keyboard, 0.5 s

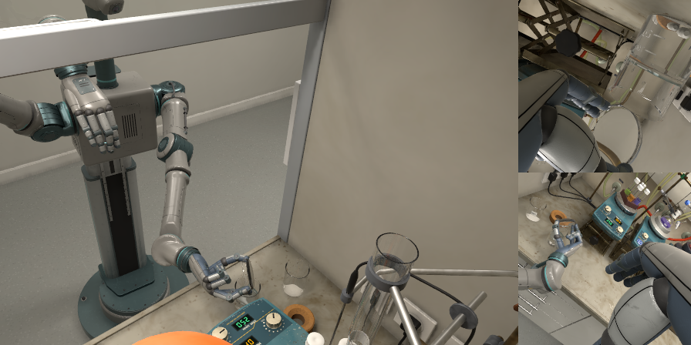R -313 496 782, 0 100 0, 71 0 -71, 93, tips 15 -10 122, 21 103 119, 4 105 123, -13 105 119, -28 101 98. L 30 758 623, 94 -35 2, -10 -21 97, 66, tips 15 -7 122, 24 -87 123, 6 -88 123, -8 -28 65, -17 -31 57. Camera 1784, 5 59 81, 100 -8 0

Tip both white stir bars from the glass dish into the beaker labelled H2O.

L> j1 x15
